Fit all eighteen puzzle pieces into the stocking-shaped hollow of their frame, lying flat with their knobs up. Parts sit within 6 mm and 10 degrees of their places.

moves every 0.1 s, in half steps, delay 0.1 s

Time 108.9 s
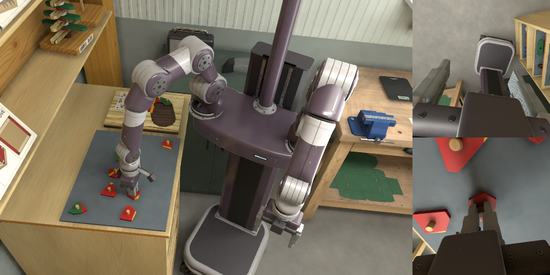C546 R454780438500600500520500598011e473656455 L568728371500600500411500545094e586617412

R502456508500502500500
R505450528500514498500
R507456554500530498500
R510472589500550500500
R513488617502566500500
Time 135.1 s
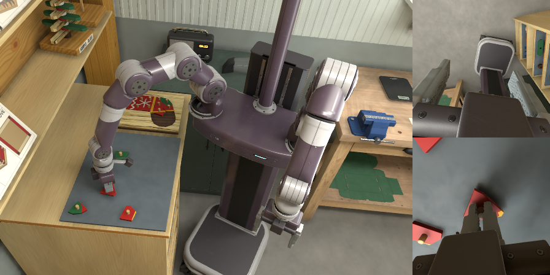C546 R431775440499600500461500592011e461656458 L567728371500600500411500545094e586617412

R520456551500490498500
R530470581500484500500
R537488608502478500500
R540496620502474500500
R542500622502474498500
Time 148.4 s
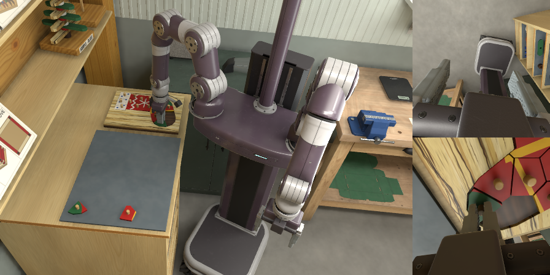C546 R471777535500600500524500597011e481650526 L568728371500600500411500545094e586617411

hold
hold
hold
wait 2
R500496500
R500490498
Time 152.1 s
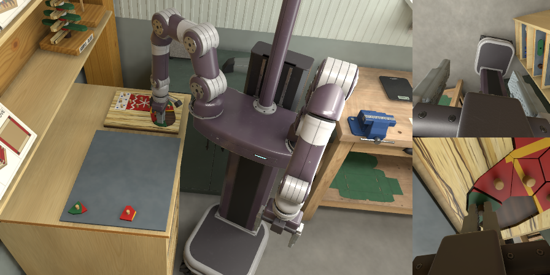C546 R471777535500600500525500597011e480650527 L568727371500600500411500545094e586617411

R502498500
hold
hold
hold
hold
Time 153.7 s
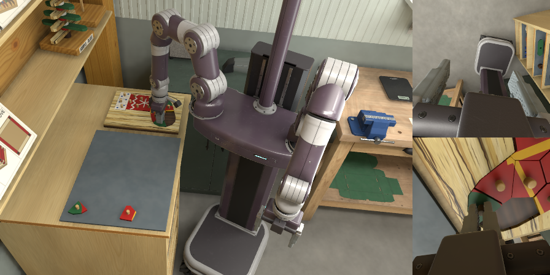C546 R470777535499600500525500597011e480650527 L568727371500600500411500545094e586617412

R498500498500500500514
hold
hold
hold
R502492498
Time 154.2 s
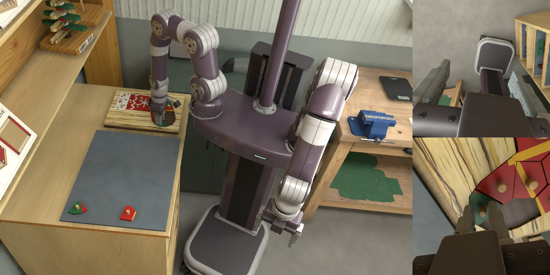C546 R469778535500600500525500597025e479651526 L568727371500600500411500545094e586617412

R502476498
R496464490
R487460469
R473466445500502500500
R454482416498504500500
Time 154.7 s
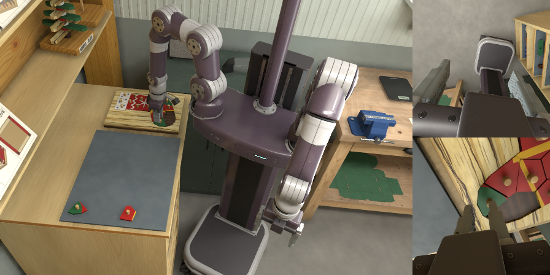C546 R466769529499600501525499597025e479643519 L568727371500600500411500545094e586617412

R443494395498504500500
R439498385498504500500
R439498385498504500500
R441500385498504500500
R441498385498504502500
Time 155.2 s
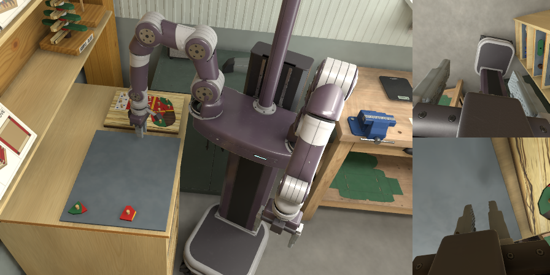C546 R450769499500600501529498596025e468643497 L567728371500600500411500545094e586617412

R441498385496504502500
R439500385496504502500
R439500385496504502500
R439498387496504500500
R439498385496504500500
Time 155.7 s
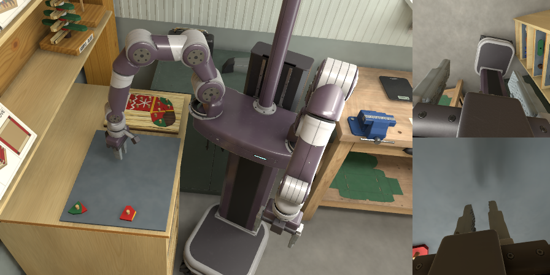C546 R433769468500600501533499595025e462647476 L568728371500600500411500545094e586617412

R439498385496504502500
R439498385498504502500
R439498387498504502500
R439500385496504502500
R443500391496504500500
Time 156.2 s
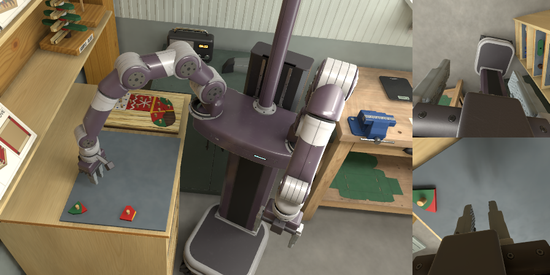C546 R417769437500600501536499593025e457658459 L568728371500600500411500545094e586617412

R450502408
R459504424498502502500
R472510447
R482510467498502502500
R493506484
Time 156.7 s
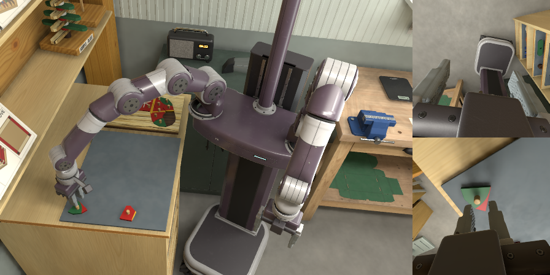C546 R407771419501600501538499592025e454672450 L567728371500600500411500545094e586617412

hold
hold
hold
R500518504
R500536506
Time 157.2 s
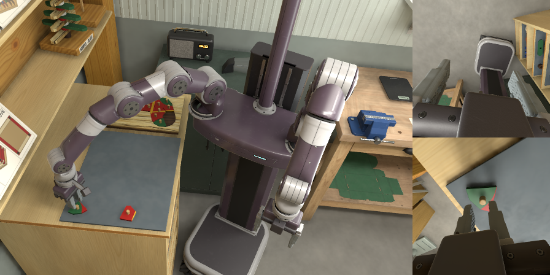C546 R406773418500600500539500592025e454674450 L568728371500600500411500545094e586617412

R502538504
R502528500
R502516500
hold
hold
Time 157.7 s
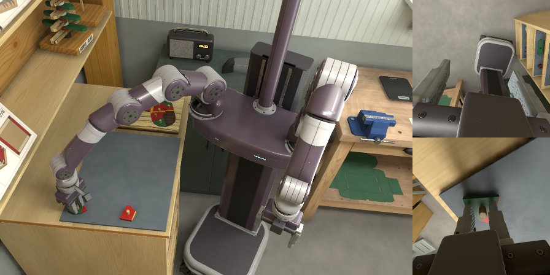C546 R406780419500600500539500592025e453680450 L568728371500600500411500545094e586617412

hold
R502496502500500502475
hold
hold
hold
hold
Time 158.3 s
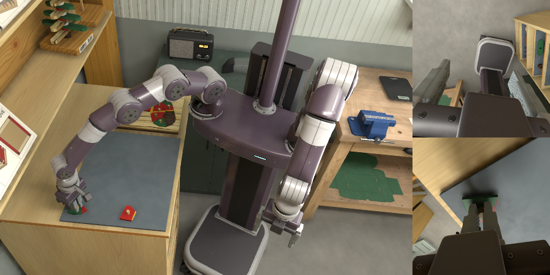C546 R406780419499600500539500592011e453679450 L568728371500600500411500545094e586617412

hold
R504478502
R506456506
R517448523500496498500
R532454546500490498500
R549470574500484498500
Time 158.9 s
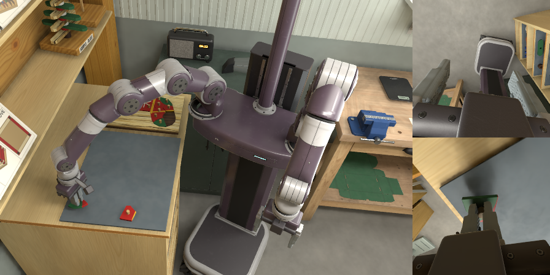C546 R409771424499600500535501594011e455667453 L567728371500600500411500545094e586617412

R563486599500480498500
R569494609502478500500
R571498613502478500500
R573498614502478498500e525460559
R571498611502478498500
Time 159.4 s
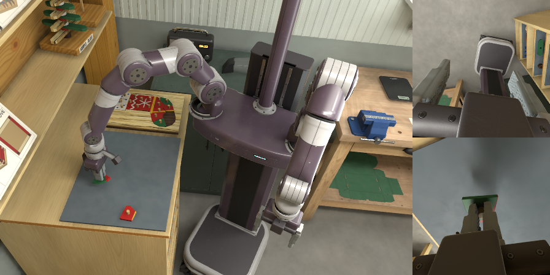C546 R427769452499600499516501599011e461651468 L568728371500600500411500545094e586617412

R573500612502478498500
R571500611502478498500
R571500611504478500500
R573498614504478500500
R573498614502476498500
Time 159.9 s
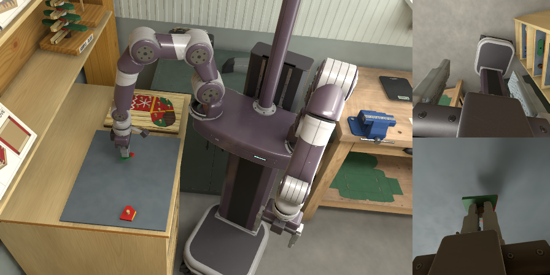C546 R445769482499600499495501600011e467644485 L567728371500600500411500545094e586618412

R571500611502478498500
R571500611502478500500
R571500611502478500500
R573500614504478498500
R575500612504478498500e540498582 Le500498500
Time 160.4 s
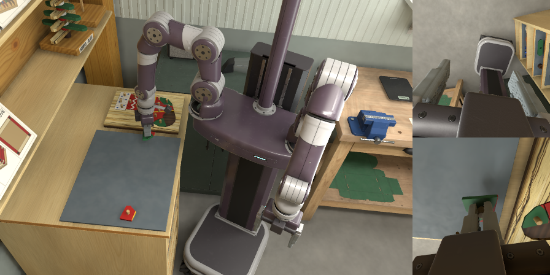C546 R463768512499600499475501597011e478642507 L568728371500600500411500545094e586618412

R573502610502476498500e548502578 Le500496500
R567502607502476498500e553506573 Le500496500
R560508591504480498500
R545514566504486498500
R526528539502492498500
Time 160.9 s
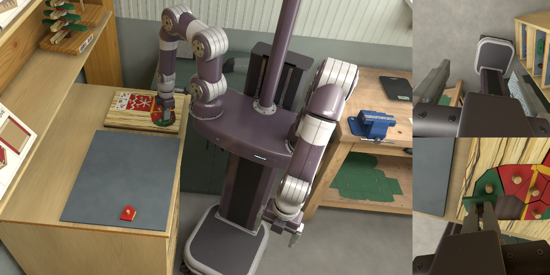C546 R478770537499600499458501591011e490644525 L568728371500600500411500545094e586617412

R513536519502496498500
R506524508
R502508502
hold
hold
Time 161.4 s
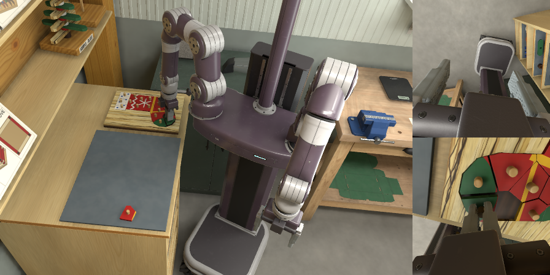C546 R480776539500600500456500590011e489649528 L568727371500600500411500545094e586617412

hold
hold
hold
R500500500
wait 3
R500500500
R500504500
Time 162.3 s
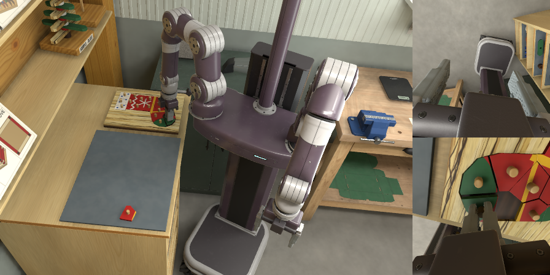C546 R480776539500600500456500590011e489649528 L568727371500600500411500545094e586617412

R502506500
R502508500
R502508498
R502506494
R502504494
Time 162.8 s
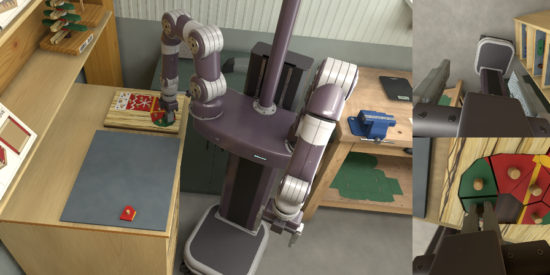C546 R480778539500600500456500590011e488651529 L568727371500600500411500545094e586617412

R502502496
hold
hold
R502502498500500500514
hold
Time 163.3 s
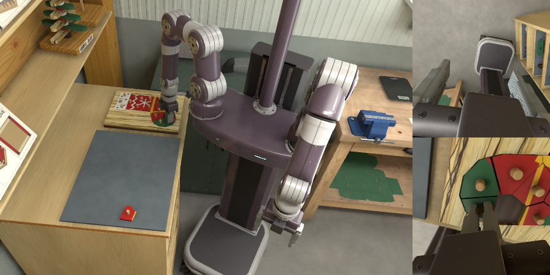C546 R480778538500600500456500590016e488651529 L568727371500600500411500545094e586617412

hold
R500498500
R500488500
R500468498e517476477 Le500498500
R499458484500504500500e520466463
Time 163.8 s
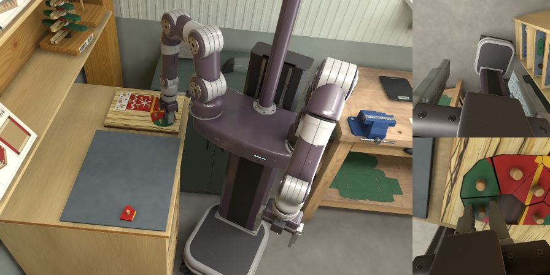C546 R480776538500600500456500590025e489649527 L568727371500600500411500545094e586617412

R494456462500510500500
R485466427498520500500
R475482393498528500500
R466494374498534500500
R460498368498536500500
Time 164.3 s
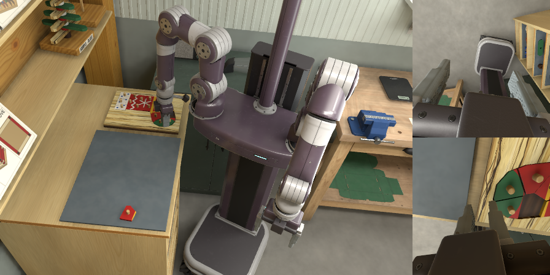C546 R475769516500600500476500597025e482641512 L568728371500600500411500545094e586617411

R462498370498536500500
R470496366496536502500
R476494365494536502500
R476494365494536502500
R472494365494536502500
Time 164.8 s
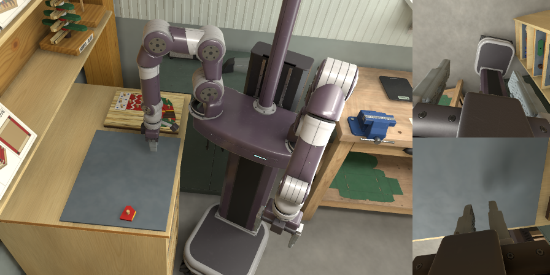C546 R467769480500600502510498600025e474641481 L568728371500600500411500545094e586617412

R468494366494536500500
R470496376494532500500
R475498401496526500500
R480496419496522500500
R481496425496520500500
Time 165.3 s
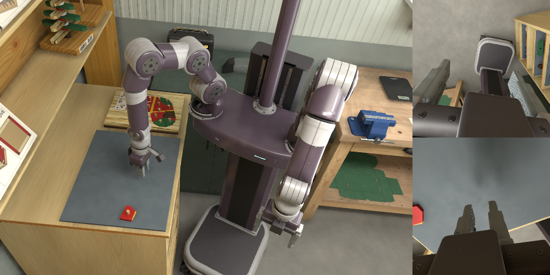C546 R461769451500600501537499593025e468641456 L567728370500600500411500545094e586617412

R485496435496516500500
R490498457496510500500
hold
R496496494
hold
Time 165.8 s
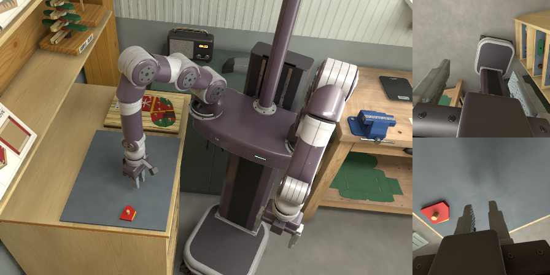C546 R458769441500600499544501590025e466641449 L568728371500600500411500545094e586617412

hold
hold
hold
R502498500498498500500
R502498502
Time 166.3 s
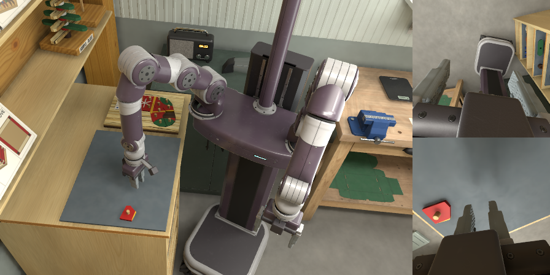C546 R458769441500600499543501590025e466641449 L568728371500600500411500545094e586617412

hold
hold
hold
hold
Re502500500
Re502500500
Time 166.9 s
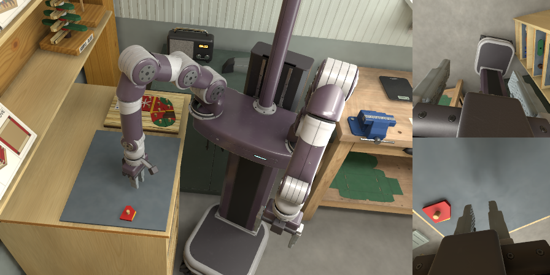C546 R458769441500600498543501590025e466641450 L568728371500600500411500545094e586617412

Re500500500
Re512504507
R500500502502500500500e514504509
R497498488502506500500e500504490
R491498468504510500500e517508485 Le498496496
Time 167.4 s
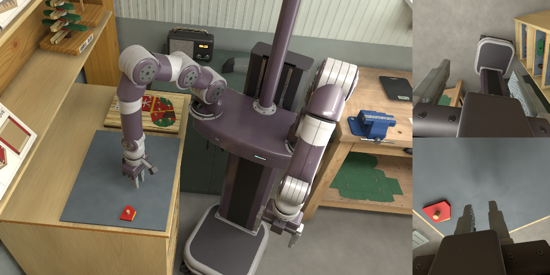C546 R458768440500600498544501590025e466641449 L568728371500600500411500545094e586617412

R487500439504518500500
R480498419502524502500
R482498419500524502500
R485502431500520500500
R488506449498516500500
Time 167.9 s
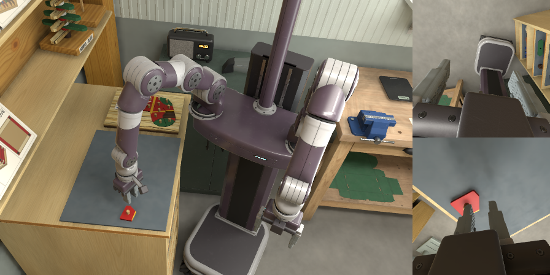C546 R453769421500600500560500580025e471646441 L568728370500600500411500545094e586617411

R494510466498510500500
R497508482498506500500
hold
hold
hold
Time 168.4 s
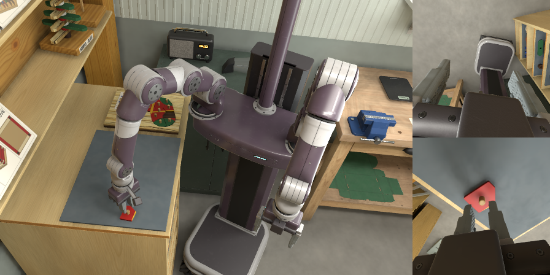C546 R452771416500600499564500577025e471649438 L568728371500600500411500545094e586617411

hold
R502518502
R502538502
R502538500
R502530500
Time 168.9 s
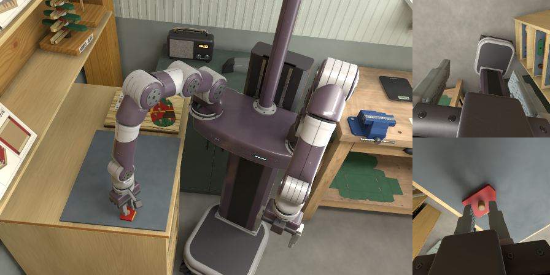C546 R452778416500600499564500577025e469654437 L568728371500600500411500545094e586617411

R502514502
R502502502
hold
hold
R502498502500500500475
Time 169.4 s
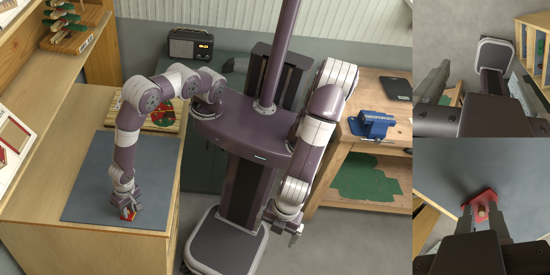C546 R452780416500600499564501577025e469656436 L568728371500600500411500545094e586617411

hold
hold
hold
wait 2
R500478502
R502458506502498500500
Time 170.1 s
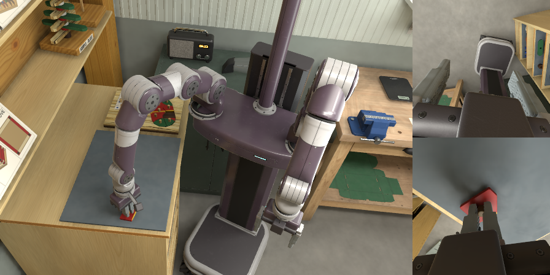C546 R452778416500600499564501577011e469654437 L568728371500600500411500545094e586617411

R507450526502490500500
R512456551500478500500
R518472585500466500500
R523488611502456500500
R526496623502450500500
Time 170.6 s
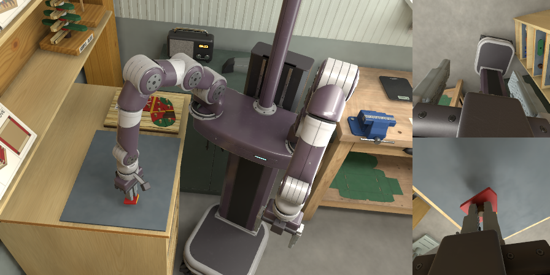C546 R456769433500600499543501590011e469643447 L568728371500600500411500545094e586617411

R526500623502448500500
R526500625502448500500
R528500623502448498500e466496577
R526498623502448500500e464500586
R526498625502448502500e465502598
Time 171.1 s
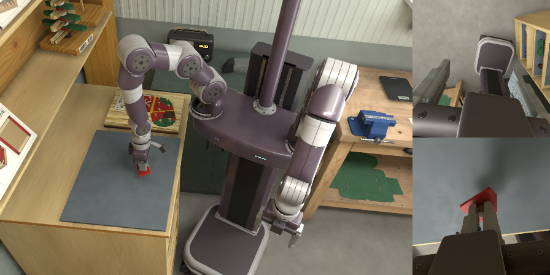C546 R462768466500600498495502600011e460640467 L568728371500600500411500545094e586616411

R526500623504450500500e471506609
R528500623504450500500e482506623
R528500623504450500500e504504632 Le500500502
R528500623504448500500
R528498623504448500500
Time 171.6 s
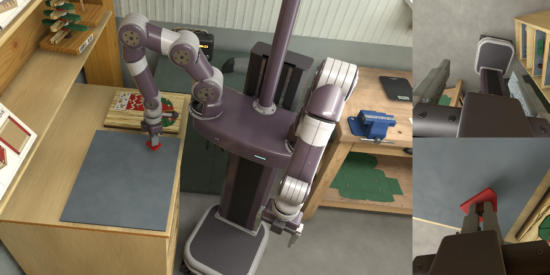C546 R469768499500600498449502586011e458641503 L567728371500600500411500545094e586617411

R526498623504450500500
R526500621504450500500
R526500621504450500500
R524500621504450500500
R525500615504450498500
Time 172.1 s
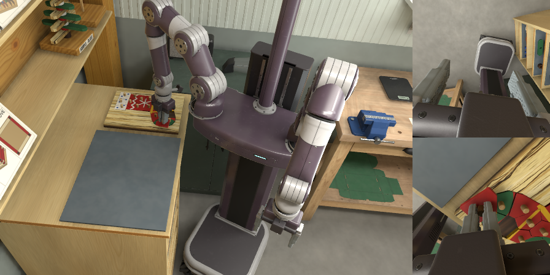C546 R476769533499600498415500552011e476641535 L568727371500600500411500545094e586617411

R520504597504458498500
R515514571502470500500
R506528542502484500500
R503536522502492500500
R502524508
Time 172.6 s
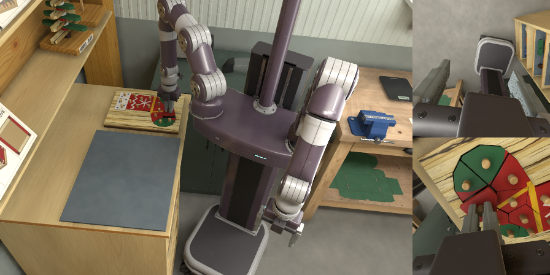C546 R479774550500600499405501530011e482646545 L568727371500600500411500545094e586617411

hold
hold
hold
hold
R500500500
R500502500
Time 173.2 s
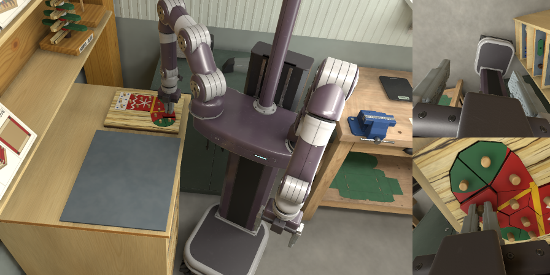C546 R479775550500600500405500530011e482647546 L568727371500600500411500545094e586616411

R500506500500498500500
R502508500
R502508500
R502506498
R502506498
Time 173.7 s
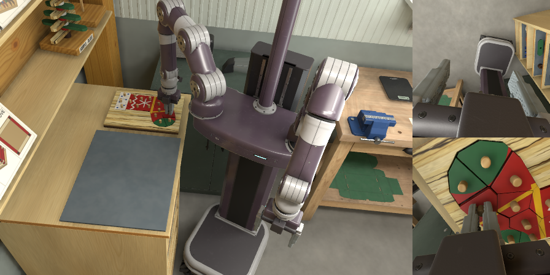C546 R479778550500600500404500529011e481650547 L568727371500600500411500545094e586616411

hold
R500502500
R502498500
hold
hold
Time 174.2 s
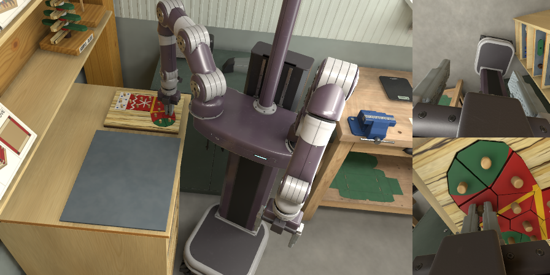C546 R479778550500600500404500529011e481650547 L568728371500600500411500545094e586617411

hold
R500498498
hold
R502498498500500500514
hold
hold
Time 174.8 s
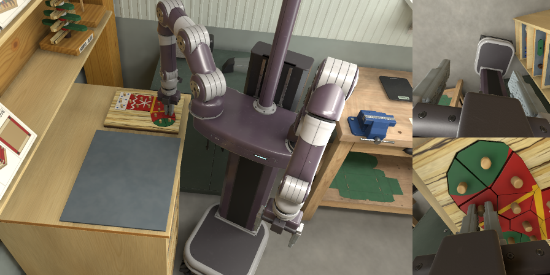C546 R479778550500600500404500529025e481650547 L568727371500600500411500545094e586616411

hold
R500492500
R502480498
R502468498
R502458498
R498450492
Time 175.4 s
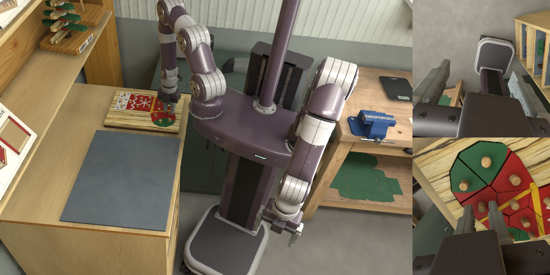C546 R479773550500600500404500529025e483644544 L568727371500600500411500545094e586616411

R487446477e508452452 Le500500498
R476446459e501452440
R465446440e487452431
R455448430
R450452422498500500500
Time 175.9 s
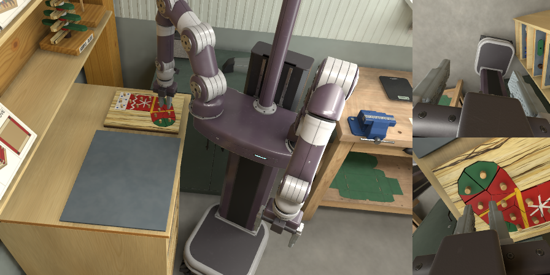C546 R472759540500600500404500529025e482631528 L568727371500600500411500545094e585616411

R448454417
R446456415
R448460419
R453466424
R457472432
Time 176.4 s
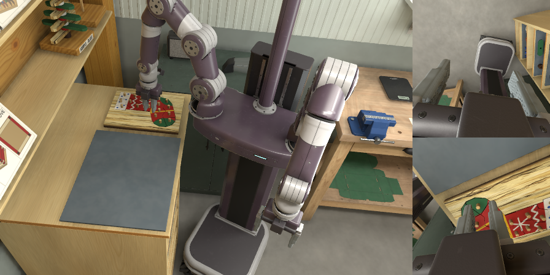C546 R458747518501600501404500529025e479622507 L568728371500600500411500545094e585616411

R463476444
R472482457
R481488471
R491492484
hold
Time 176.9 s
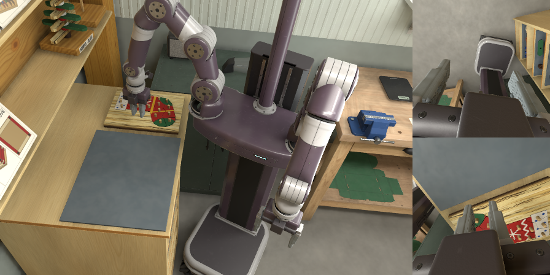C546 R450742506501600500404500529025e478620500 L568728371500600500411500545094e585616411

hold
hold
hold
hold
hold
